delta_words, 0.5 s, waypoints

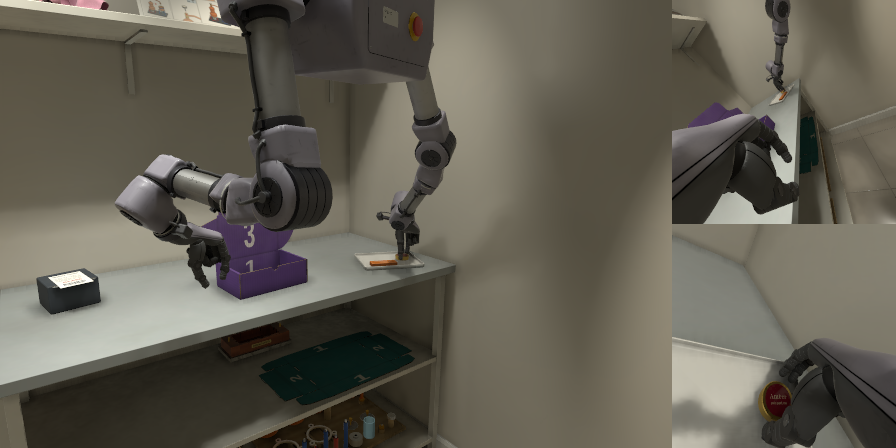R 240 436 1552, 0 100 0, 32 0 95, 62, tips 15 8 125, 24 85 125, 5 85 125, -11 40 66, -27 38 59. L -257 302 888, 9 99 15, -51 17 -84, 14, tips 15 -26 124, 22 -67 125, 5 -44 74, -11 -40 66, -27 -38 60. Base. Camera 461, 0 21 98, 100 0 0

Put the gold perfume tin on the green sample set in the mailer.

R down 3 tipaway 0 close 9t500504500i500495500m500495500r500500500l500500500 L right 1 near 1 tipaway 0 close 1t500500500i500501500m500500500r500500500l500500500 B500500500
